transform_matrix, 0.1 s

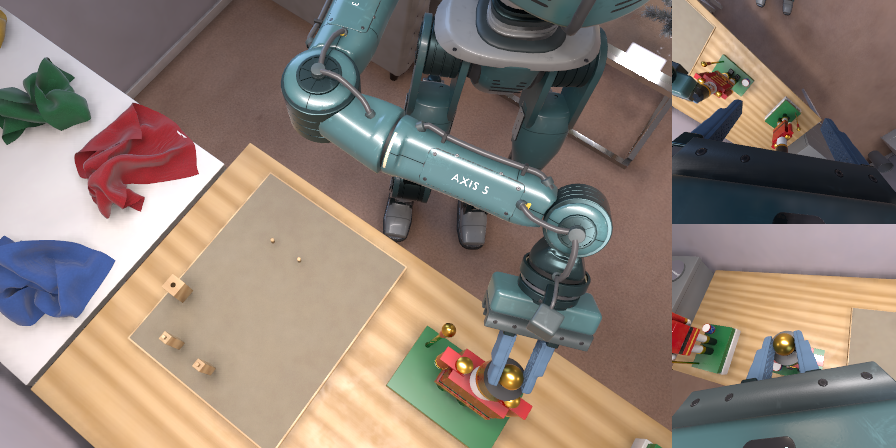R 620 -67 1111, 69 -10 -71, -14 -99 0, 28. L 513 205 1315, 0 0 -100, 0 100 0, 110. Base. Camera 686 -264 1767, -34 -4 -94, -11 99 0
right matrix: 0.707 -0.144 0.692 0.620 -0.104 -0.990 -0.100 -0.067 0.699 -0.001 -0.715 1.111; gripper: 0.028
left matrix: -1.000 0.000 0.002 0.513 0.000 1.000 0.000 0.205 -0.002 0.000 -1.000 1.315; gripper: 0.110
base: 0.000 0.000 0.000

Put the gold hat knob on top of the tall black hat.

right matrix: 0.708 -0.145 0.691 0.620 -0.104 -0.989 -0.101 -0.067 0.699 0.000 -0.716 1.108; gripper: 0.043
